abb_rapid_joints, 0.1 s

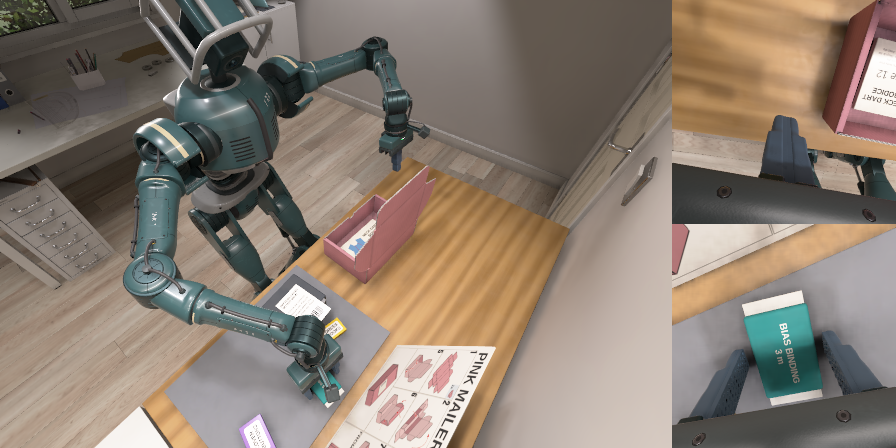R joints 79 47 -92 68 82 -72 37, 584 -361 841, 14 -4 -99, -25 -97 0, 69. L joints 105 61 -103 115 90 -82 45, 440 260 974, 16 -1 -99, -16 -99 -1, 0. Torso joints 374. Base. Camera 729 -502 1621, -37 54 -76, 83 56 -1
T_ROB_R: MoveAbsJ [79.4,46.7,-91.5,67.5,81.5,-72.0,37.1], vmax, fine, tool0;
T_ROB_R: g_MoveTo 69.3;
T_ROB_L: MoveAbsJ [105.3,61.0,-102.6,115.4,89.9,-81.7,44.9], vmax, fine, tool0;
T_ROB_L: g_MoveTo 0.0;
Set_torso [374.1];
Set_base [0.0,0.0,0.0];

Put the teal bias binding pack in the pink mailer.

T_ROB_R: MoveAbsJ [79.3,46.7,-91.6,67.5,81.5,-71.9,37.1], vmax, fine, tool0;
T_ROB_R: g_MoveTo 42.3;
T_ROB_L: g_MoveTo 0.4;
Set_base [-0.1,-0.2,0.0];
